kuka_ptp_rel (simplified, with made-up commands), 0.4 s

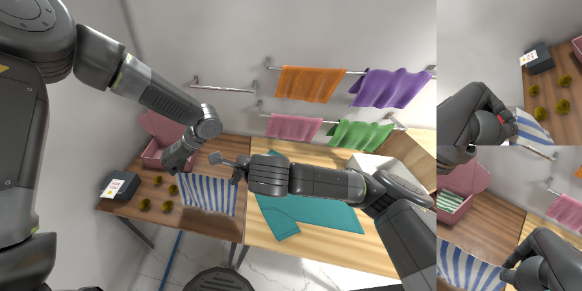R joints 70 25 -73 131 40 -102 100, 369 2 1022, 2 26 -97, 100 -7 0, 0, tips 14 40 125, 16 53 126, 6 45 63, -10 43 56, -22 42 51. L joints 130 12 -141 107 121 -84 172, 382 191 1022, 0 0 -100, 32 -95 0, 0, tips 14 -41 125, 16 -52 126, 6 -45 63, -10 -43 56, -22 -41 51. Torso joints 338. Base. Head 8 42. Camera 81 12 1436, 72 10 -68, 14 -99 0

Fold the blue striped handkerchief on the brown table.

R: PTP_REL {A1 -2.05, A2 1.78, A3 -1.81, A4 -3.93, A5 -3.17, A6 5.65, A7 -2.80}
L: PTP_REL {A1 -6.30, A2 0.59, A3 1.81, A4 -5.34, A5 -4.21, A6 -1.76, A7 -0.41}
